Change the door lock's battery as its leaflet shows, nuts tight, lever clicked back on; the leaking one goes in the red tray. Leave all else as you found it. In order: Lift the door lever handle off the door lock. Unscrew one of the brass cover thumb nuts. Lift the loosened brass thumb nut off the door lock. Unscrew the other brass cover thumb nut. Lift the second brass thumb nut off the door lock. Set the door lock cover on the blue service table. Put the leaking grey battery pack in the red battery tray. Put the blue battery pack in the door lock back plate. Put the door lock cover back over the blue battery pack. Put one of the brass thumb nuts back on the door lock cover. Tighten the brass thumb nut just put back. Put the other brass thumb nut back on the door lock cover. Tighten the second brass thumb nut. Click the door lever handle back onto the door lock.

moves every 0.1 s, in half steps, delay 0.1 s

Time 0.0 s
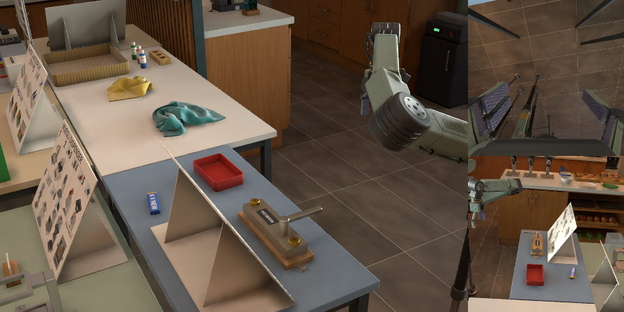C528 R587653584500600500470500596120e574612497

hold
B501498500
B504495500
B508489500
B512483500
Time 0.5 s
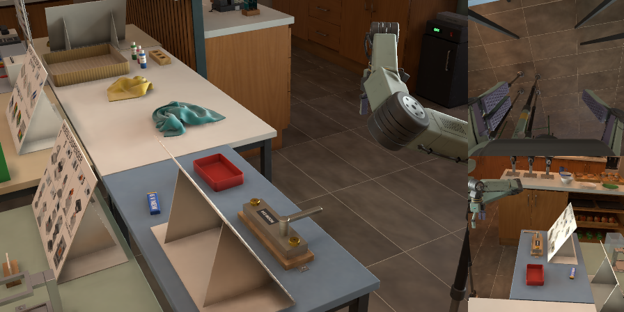C528 R585653586500600500470500596120e572612498

B516477500
B519472500
B522469500
B525466500
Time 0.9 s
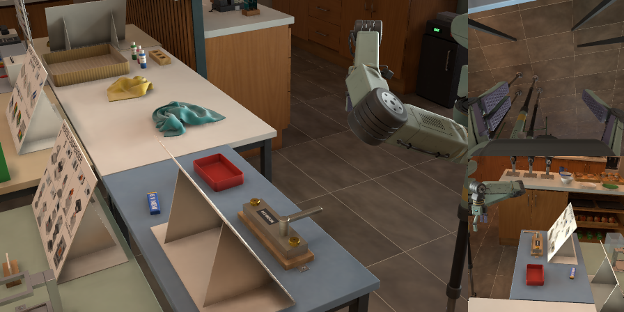C528 R574653594500600500470500595120e561612507

B527462500
B529459500
B529457499
B530457499
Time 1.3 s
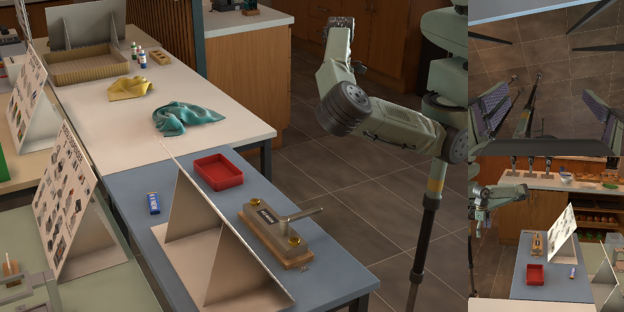C528 R557653607500600500470500596120e545612519

B531456500
B530458500
B529459500
B528461500
